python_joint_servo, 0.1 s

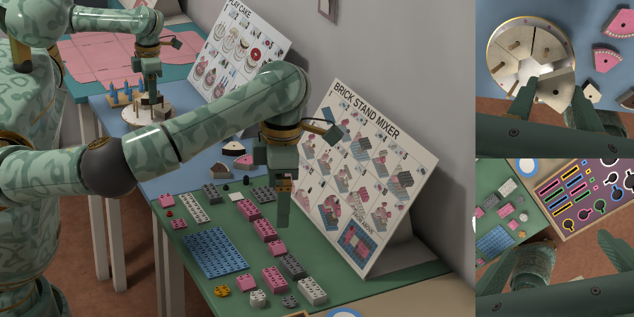R joints 136 41 -102 61 -126 137 148, 603 -355 339, 0 0 -100, 0 -100 0, 110. L joints 116 104 -99 121 126 -112 -112, 353 496 119, 1 -1 -100, 25 -97 1, 45. Torso joints 193. Base. Camera 461 -1454 1081, 6 86 -51, 100 -6 1
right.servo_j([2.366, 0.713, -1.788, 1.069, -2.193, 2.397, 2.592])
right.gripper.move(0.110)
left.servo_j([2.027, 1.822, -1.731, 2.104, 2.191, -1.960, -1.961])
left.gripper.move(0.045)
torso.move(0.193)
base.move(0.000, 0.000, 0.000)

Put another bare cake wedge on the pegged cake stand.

left.servo_j([2.024, 1.825, -1.744, 2.105, 2.172, -1.940, -1.973])
left.gripper.move(0.040)
